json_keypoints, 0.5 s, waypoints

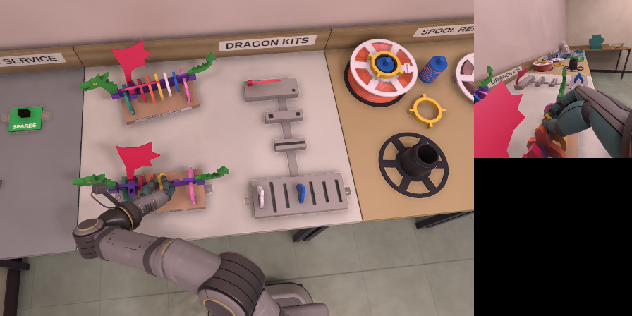R 492 274 127, 75 -5 -66, -5 -100 2, 2, tips 13 32 104, 18 46 106, 4 47 105. Base. Camera 213 139 981, 35 -6 -93, -11 -99 3
{"arm": {"points": [402.3, 280.0, 205.7, 492.8, 284.7, 126.3, 491.7, 263.0, 126.7], "thumb": [13.4, 32.4, 104.3], "index": [17.9, 46.3, 105.9], "middle": [3.9, 47.2, 105.1]}, "base": [0.0, 0.0, 0.000]}

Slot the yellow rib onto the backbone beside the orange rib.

{"arm": {"points": [393.9, 277.1, 220.9, 484.2, 285.2, 140.9, 482.7, 256.8, 141.5], "thumb": [13.9, 29.1, 104.6], "index": [18.2, 49.2, 106.1], "middle": [3.9, 51.4, 105.4]}, "base": [-0.1, 0.1, 0.000]}
